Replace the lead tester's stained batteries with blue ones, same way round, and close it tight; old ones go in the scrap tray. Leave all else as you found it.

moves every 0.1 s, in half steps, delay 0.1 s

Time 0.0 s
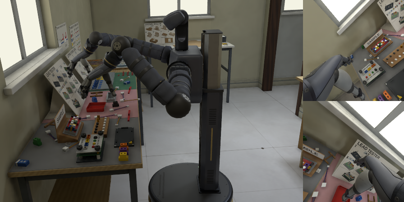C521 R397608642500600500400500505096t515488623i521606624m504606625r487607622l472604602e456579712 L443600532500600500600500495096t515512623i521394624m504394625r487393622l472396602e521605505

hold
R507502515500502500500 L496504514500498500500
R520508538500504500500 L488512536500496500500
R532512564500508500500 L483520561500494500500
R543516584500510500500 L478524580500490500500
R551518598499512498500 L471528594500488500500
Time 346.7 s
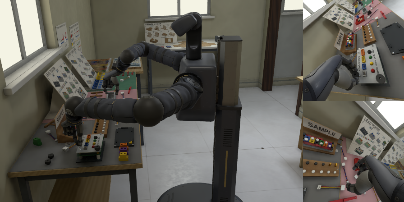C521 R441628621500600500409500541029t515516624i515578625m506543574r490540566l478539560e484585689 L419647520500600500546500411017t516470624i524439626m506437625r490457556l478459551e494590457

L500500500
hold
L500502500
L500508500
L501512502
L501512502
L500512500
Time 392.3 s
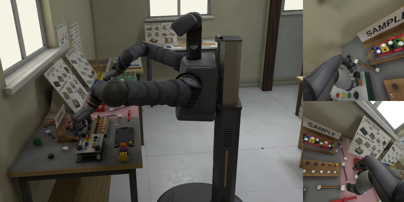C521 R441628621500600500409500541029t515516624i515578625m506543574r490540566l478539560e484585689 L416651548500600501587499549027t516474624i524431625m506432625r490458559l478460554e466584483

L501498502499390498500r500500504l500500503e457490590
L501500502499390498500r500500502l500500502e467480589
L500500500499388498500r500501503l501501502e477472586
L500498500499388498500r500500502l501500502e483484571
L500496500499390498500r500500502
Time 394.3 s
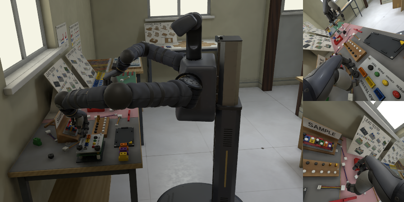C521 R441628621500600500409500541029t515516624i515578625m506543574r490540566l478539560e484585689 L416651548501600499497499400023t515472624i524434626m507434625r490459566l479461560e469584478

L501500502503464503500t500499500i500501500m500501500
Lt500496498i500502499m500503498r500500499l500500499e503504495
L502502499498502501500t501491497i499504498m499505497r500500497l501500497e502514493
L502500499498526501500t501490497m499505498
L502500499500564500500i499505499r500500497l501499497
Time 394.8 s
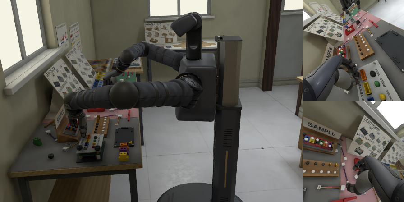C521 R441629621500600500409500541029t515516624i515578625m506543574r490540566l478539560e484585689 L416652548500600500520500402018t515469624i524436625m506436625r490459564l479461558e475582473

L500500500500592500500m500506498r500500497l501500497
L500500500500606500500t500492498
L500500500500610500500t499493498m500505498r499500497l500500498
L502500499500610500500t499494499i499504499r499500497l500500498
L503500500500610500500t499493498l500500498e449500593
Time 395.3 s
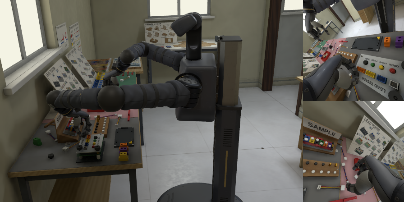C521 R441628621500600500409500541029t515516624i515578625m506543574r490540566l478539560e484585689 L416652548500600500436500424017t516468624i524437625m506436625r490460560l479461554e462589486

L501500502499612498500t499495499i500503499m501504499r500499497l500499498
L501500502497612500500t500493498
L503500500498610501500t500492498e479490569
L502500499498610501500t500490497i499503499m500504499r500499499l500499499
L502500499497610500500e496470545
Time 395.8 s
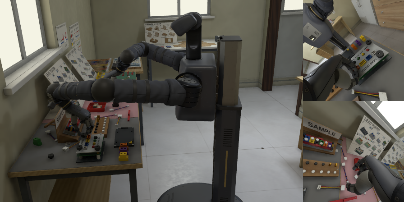C521 R441629621500600500409500541029t515516624i515578626m506543574r490540566l478539560e484585689 L416652549500600501400500507018t515470624i524438625m507437625r490459557l479460552e453589509

L502500499497610500500r500499499l500499499
L502498499498610501500r500499499
L503500497500612500500
L503500497500612500500t499490497
L503500497498610501500e519464466
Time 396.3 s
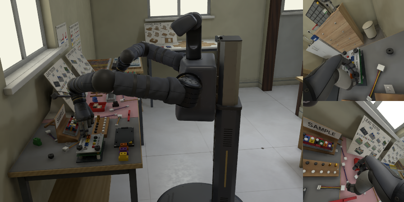C521 R441628621500600500409500541029t515516624i515578625m506543574r490540566l478539560e484585689 L416652549501600500456500590017t516470624i523438625m506437625r490458556l478458551e453582514

L502500496500610503500
L502500496500612500500
L502500496500612500500
L502500496501610502500e539486419
L502500496503610500500
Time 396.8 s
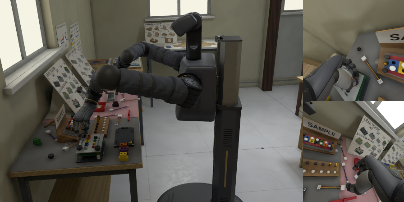C521 R441628621500600500409500541029t515516624i515578625m506543574r490540566l478539560e485585689 L416652549501600499564500577018t516470624i523438625m506437625r490458556l478458551e459575501

L502500496503610500500t498489497i500502500
L502500496503612500500t497489497e560534397
L502500496501608502500
L502500496501598502500
L502500496503588500500t497491498m500503499
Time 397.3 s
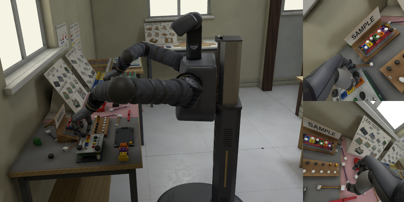C521 R441628621500600500409500541029t515516624i515578626m506543574r490540566l478539560e484585689 L417652549501600499599499486017t516470624i524438625m507437625r490458556l478458551e472579477

L500500497504560502500t499496499i500501499m500502499
L499500496504522502500t500501500i500501500m500501500
L500500497t500502500i500499500m500499500
Lt499503500i500497500m500497500
Lt499503500i499497500m500496500
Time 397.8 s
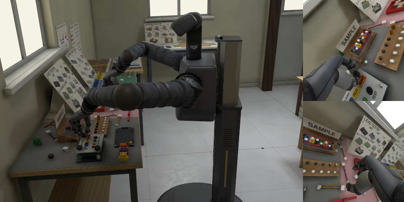C521 R441628621500600500409500541029t515516624i515578626m506543574r490540566l478539560e484585689 L416652548500600499589500454021t517472624i524436626m507436625r490458556l478458551e478582470

hold
Li500499500
hold
L500498503t499500500i500499500m500499500r500502503l500501501
L501498504r500502506l500502505
Lt499501500i500499500r500501505l500501504
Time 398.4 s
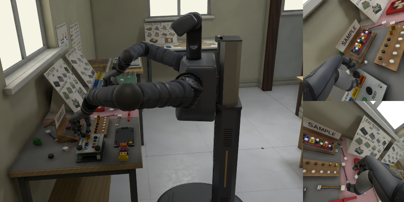C521 R441628621500600500409500541029t515516624i515578625m506543574r490540566l478539560e484585689 L416651548500600500589500454027t516474624i524433625m507432626r490459557l478459551e478582470

L501500502r500500503l501501506
Lr500500502
Lr500500502l501501504
L500500500500490500500r500500502l500500502
L500500500499454498500r500500502e482520510
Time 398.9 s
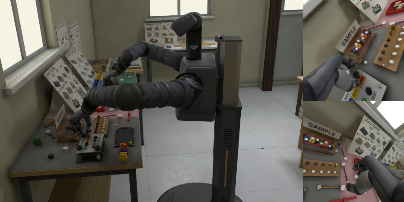C521 R441628621500600500409500541029t515516624i515578626m506543574r490540566l478539560e484585689 L416651549500600500589500455028t515475624i524432625m507432626r490459563l479461559e478582470

L500498500499422498500r500500502e465524526
L500496500498402501500r500500502
L498496501498394501500
L498496501498390501500
L500498500498388501500e444478595
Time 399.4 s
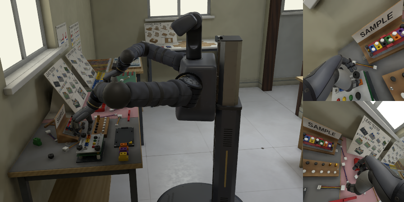C521 R441628621500600500409500541029t515516624i515578625m506543574r490540566l478539560e484584689 L416651549501600501594499533028t515475624i524432625m507432626r490459566l479461559e468584480

L500500500497388500500
L500498500499388498500e460488590
L501500502499390498500e470480587
L501500502497390500500e479474582
L500498500497390500500e483490568
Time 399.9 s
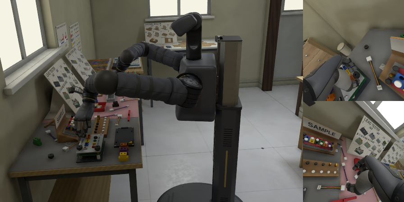C521 R441628621500600500409500541029t515516624i515578626m506543574r490540566l478539560e484585689 L417651549500600500518499598028t515475624i524432625m507432626r490459566l479461559e456580504

L500496500500390500500
L500500500500390500500
L499500498500390500500
L499500498500390500500e494522502
L502500499500392500500
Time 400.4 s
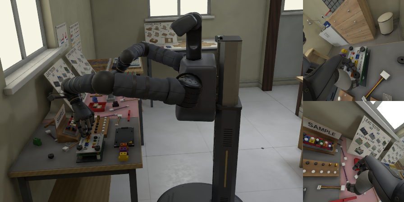C521 R441628621500600500409500541029t515516624i515578625m506543574r490540566l478539560e484585689 L416651549500600500424500565028t515475624i524432625m507432626r490459566l479461559e452583515

L502500499500392500500
L499500498500390500500
L499500498501390502500
L502500499501390502500
L502498499501390502500
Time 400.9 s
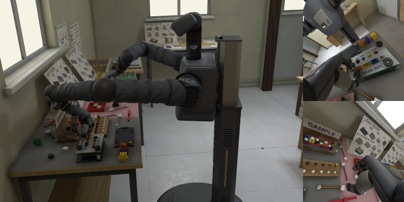C521 R441628621500600500409500541029t515516624i515578626m506543574r490540566l478539560e484585689 L416651549500600499406500467028t515475624i524432625m507432626r490459566l479461559e454588505

L502498499501390502500
L502500499501392502500
L503502500501392502500t500498500i500503500m500503500
L503502500501392502500t500495500i500505500m500506500
L501502502503396503500i500505500e558464445
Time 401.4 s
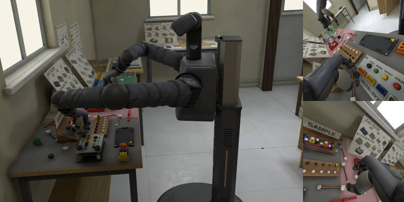C521 R441628621500600500409500541029t515516624i515578625m506543574r490540566l478539560e484585689 L416651549501600499481499402026t515474624i524433626m507433626r490459566l479461559e466586481

L501500502503428503500t500496500i500505500m500505500
Lt500501500i500501500m500501500e517496483
Lt501495499i500502499m499503498r500500499
L502502499t501490497i499503498m499505497r500500497l500500497e502514493
L502500499498532501500t502488497i499504499l501500497
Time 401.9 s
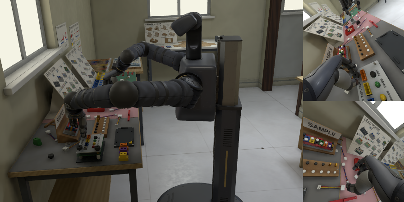C521 R441628621500600500409500541029t515516624i515578626m506543574r490540566l478539560e484585689 L416651549501600500523500403019t515471624i524437625m506437625r490459565l479461559e475582473

L503500500498572501500t501489497i499505499m500505498r500500497
L500502503500598500500m500506498r500500497l501499498
L501502502502606499500i499506498l500500498
L503500500500610500500r500500497l500500498
L501500502500612500500l500500498
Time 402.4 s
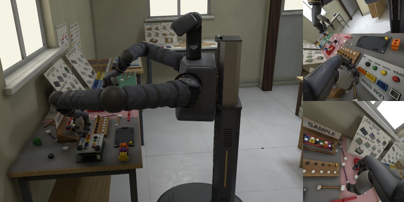C521 R441628621500600500409500541029t515516624i515578625m506543574r490540566l478539560e484585689 L416652549500600500449500414017t516470624i523437625m506438625r491460561l479460555e465589483

L501500502499610498500r499500497l500499498e452498596
L501500502497610500500
L503500500498612501500m500504499r500499498l500499498
L502500499500610500500e480490568
L502500499497610500500
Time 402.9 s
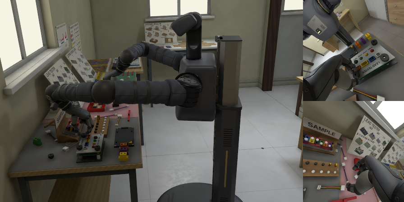C521 R441628621500600500409500541029t515516624i515578625m506543574r490540566l478539560e484585689 L416652549500600501400500501017t516471624i523438625m506439625r490459557l478459552e453590506

L502500499497610503500t499489497r499499499l500499499e495470541
L500500500498610501500
L502500499498612501500
L502500499498612501500r500499499
L499500498498610501500e515464480
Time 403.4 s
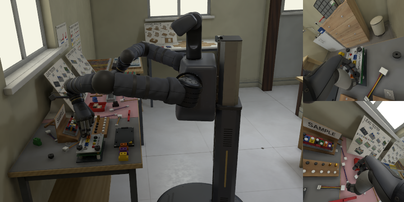C521 R441628621500600500409500541029t515516624i515578626m506543574r490540566l478539560e484585689 L417652549500600501451500587017t516470624i523437625m506439625r490458556l478458551e452583514

L499500498498610501500
L500500500500610500500
L500500500500610500500
L500500500500610500500
L500500500500610500500e539486421
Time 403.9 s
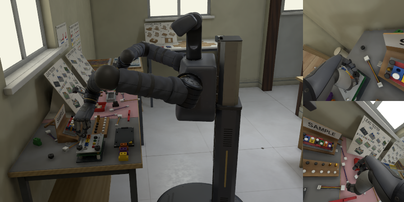C521 R441628621500600500409500541029t515516624i515578625m506543574r490540566l478539560e484585689 L416652549500600500550500586017t515470624i523437625m506439625r490457556l478458551e458575504

L500500500500610500500
L500500500502610499500
L500500500502610499500e557538399
L500500500501604502500
L503500500501594502500
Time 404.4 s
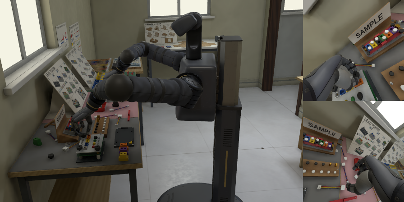C521 R441628621500600500409500541029t515516624i515578626m506543574r490540566l478539560e484585689 L416652549501600500600499500017t515470624i523437625m506438625r490457556l478458551e470578480

L501500502501582502500t499492498i500504499m500503498
L500500500503550500500t500497499i500502499m500502499
Lt500501500i500499500m500499500
L501500502500500500500t501502500i500498500m500498500
L501500502t500503500i500497500m500497500
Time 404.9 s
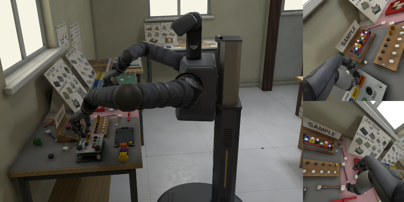C521 R441628621500600500409500541029t515516624i515578626m506543574r490540566l478539560e484585689 L416652549500600500589500453020t515471624i524436625m506437625r490457556l478458551e478583470

Lt500503500i500497500m500497500
hold
Lm500497500r500502502l500501501
Li500499500r500502506l501502505
L499500498r500501505l500502504
Lr500500503l501502504
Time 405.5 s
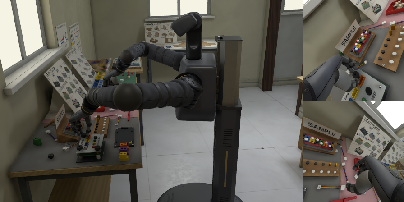C521 R441628621500600500409500541029t515516624i515578626m506543574r490540566l478539560e484585689 L417652549500600500589500454027t515474624i524433625m506432625r490459558l478459552e478583470

Lr500500502l501502503
Lr500500502l501501503
Lr500500502
Lr500500502
L500500500500484500500t500501501r500500502l500500501
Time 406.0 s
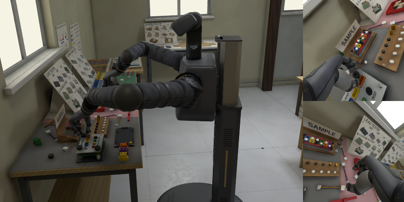C521 R441628621500600500409500541029t515516624i515578625m506543574r490540566l478539560e484585689 L416652549500600500589500454027t515474624i524432625m506432625r490459563l479462558e478583470

L500498500499446498500r500500502e479522512
L501496502499416498500r500500502l500499501
L498498501500402500500
L498496501498394501500
L498496501498388501500
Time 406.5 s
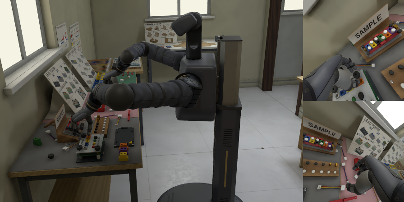C521 R441628621500600500409500541029t515516624i515578625m506543574r490540566l478539560e484584689 L416651548501600500600499507028t514475625i524432625m506432625r490460566l478461559e471584476

L501500502498388501500e444482595
L501500502497390500500
L500498500499390498500e461488591
L501500502499388498500e470480589
L500498500499388498500e479476582
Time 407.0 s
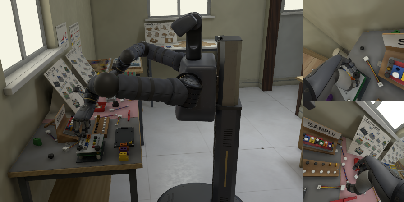C521 R441628621500600500409500541029t515516624i515578625m506543574r490540566l478539560e484585689 L416651549500600501535499594028t514475625i524432625m506432625r490460566l479461559e457581500

L500498500499390498500
L500498500500390500500e484516544
L500500500500390500500
L500500500500390500500
L500500500500392500500
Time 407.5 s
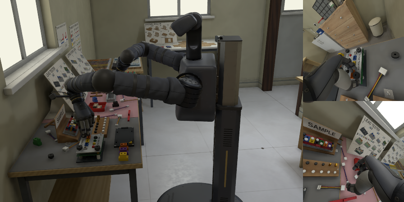C521 R441628621500600500409500541029t515516624i515578626m506543574r490540566l478539560e484585689 L416651549500600500435500576028t514475625i524432625m506432625r490460566l479461559e453582514

L500500497500392500500
L500500497500392500500
L502500499500390500500e511508450
L500500500500390500500
L500500500501390502500
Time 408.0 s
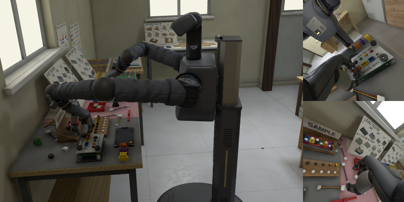C521 R441628621500600500409500541029t515516624i515578625m506543574r490540566l478539560e484585689 L416651549500600499400500493028t514475625i524432625m506432625r490460566l479461559e453588508

L502500499501390502500
L500498497501390502500
L502500499501390502500
L501500502501392502500t501494500i500504500m500504500
L501502502501394502500t501493500m500505500
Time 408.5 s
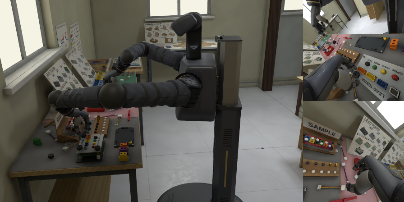C521 R441628621500600500409500541029t515516624i515578626m506543574r490540566l478539560e484585689 L416651548501600499456499410028t514475625i524432625m506432625r490460566l479461559e464586485

L503502500501400504500t500494500i500504500m500505500
L503502500503436503500t500499500i500499500m500502500
Lt501495498i500502499m500501499r500500499
Lt502491497i499504499m500503498r500500497l500500498
L501500502498508501500t502493498i500503500m500502499l501500497e497510500
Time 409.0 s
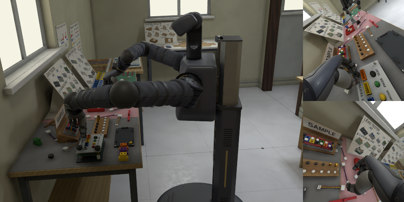C521 R441628621500600500409500541029t515516624i515578626m506543574r490540566l478539560e484585689 L416652549501600500523500403019t514470624i524435625m506437625r490459566l478461559e475582473

L501498502498540501500t501495499r500500497e482528510
L500500500500578500500t501493498i500503499r500500497l501499498
L501500502500600500500m500503499r500500497l500500498
L501500502500608500500i499504499r500500497l500500498
L501500502500610500500t500492498i499505499r500500497l500500498
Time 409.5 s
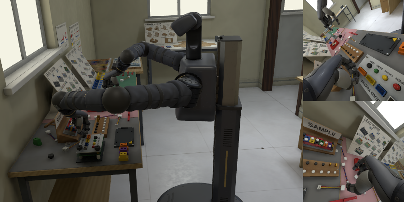C521 R441628621500600500409500541029t515516624i515578625m506543574r490540566l478539560e484585689 L416652548500600500464500407017t515468624i524435625m506437625r490460561l479460555e467588479

L503500500500610500500t501491498m500503499l500499498e444500595
L503500500499610498500t501490497r500499498l500499498
L501500502497610500500r500499498l500499498
L502500499497610500500
L502500499498612501500t500490497r500499499l500499499e482486566
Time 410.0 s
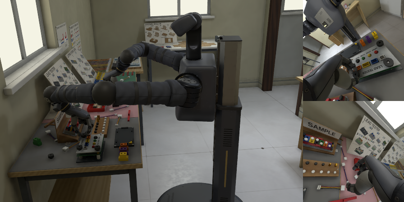C521 R441628621500600500409500541029t515516624i515578626m506543574r490540566l478539560e484585689 L416652549500600501401500484017t516469624i524436625m506438625r490459557l478459552e454590503

L502500499498612501500
L502500499497610503500e498468535
L502500499497610503500t499490497r499499499e503454526
L500500497498610501500e509448514
L500500497498610501500
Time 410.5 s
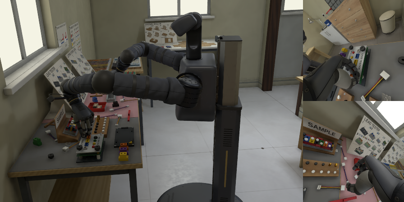C521 R441628621500600500409500541029t515516624i515578626m506543574r490540566l478539560e484585689 L416652549500600501437499577017t516468624i524436625m506438625r490458556l478458551e452583515

L500500497498610501500
L501500494499610498500
L501500494499610498500
L500500497500610500500
L500500497501608502500
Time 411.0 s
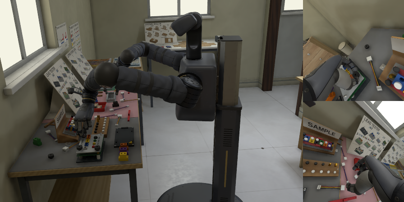C521 R441628621500600500409500541029t515516624i515578626m506543574r490540566l478539560e484585689 L416652549501600500536500593017t516469624i524437625m506438625r490457556l478458551e457574508

L499500496501608502500
L497500497500610500500
L497500500502610499500
L500500500503610500500t496490497i499504498e557552396
L499500498503602500500
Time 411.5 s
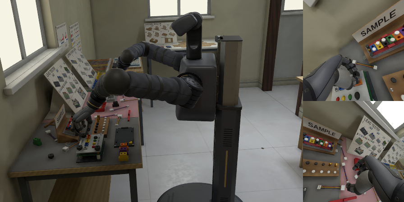C521 R441628621500600500409500541029t515516624i515578626m506543574r490540566l478539560e484585689 L417651549501600499599499517015t518468624i524437625m505438625r490457556l478458551e468574485

L499504496503592500500t495496499i500503499m501501500
L497504497503578500500t497499500i500501500r500500501
L499506498503544500500t501503501i500499501m500501500r500500501
Lt502504501i500497501m499499500r500500499
Lt502505501i500496500m499497500r500500499
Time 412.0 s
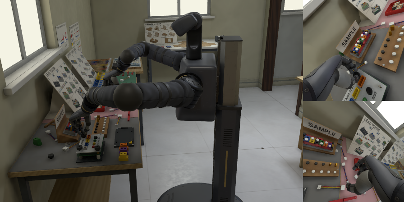C521 R441628621500600500409500541029t515516624i515578626m506543574r490540566l478539560e484585689 L417651549499600500588500453011t516464623i523438625m506438625r490458557l478458551e478582470

L499508498500488497500t502507501i500495500m500495500
L499506498500452497500t501506501i500498500e482520510
L500506500502418499500t501507501i500499500e465526526
L497502500501400502500t501505501
L498496501500392500500
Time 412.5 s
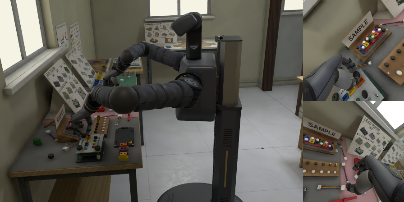C521 R441628621500600500409500541029t515516624i515578626m506543574r490540566l478539560e484585689 L417652548501600500600499492022t518470623i523434625m506433625r490458556l478458551e474585472

L498496501500388500500
L498500501500386500500t497500501i500500501m501501501r500502509l501503508e440480598
L500504500500386500500t497497501i500502501m501504501r500502510
L500504500497390500500i500503500e457494590
L500502500499426498500t499500500i500505500m500505500e475490561
